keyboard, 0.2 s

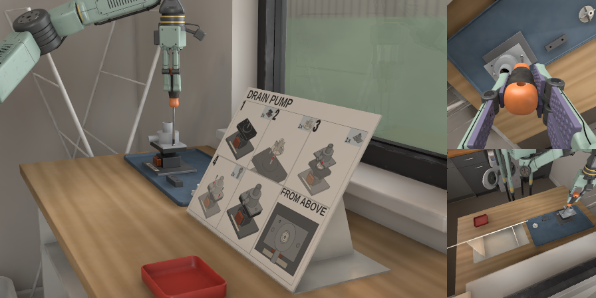R -129 157 1482, 0 100 0, -15 0 -99, 31. Base. Camera 403, 0 22 98, 100 0 0

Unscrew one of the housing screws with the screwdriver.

> a1 w1 q24 x30
